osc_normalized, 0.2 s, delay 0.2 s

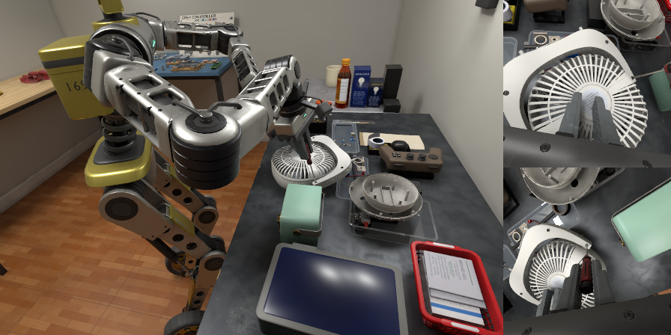R 423 -254 902, 28 0 -96, -71 -67 -20, 14. L 456 -140 844, 48 -48 -73, -70 -71 0, 16. Base. Camera 184 -796 1271, 15 81 -57, 97 -24 -8

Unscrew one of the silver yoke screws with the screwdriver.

[0.005, -0.003, -0.006, -0.170, 0.002, 0.604, 0.99, 0.000, 0.000, 0.000, 0.000, 0.000, 0.000, 0.70, 0.000, 0.000, 0.000]
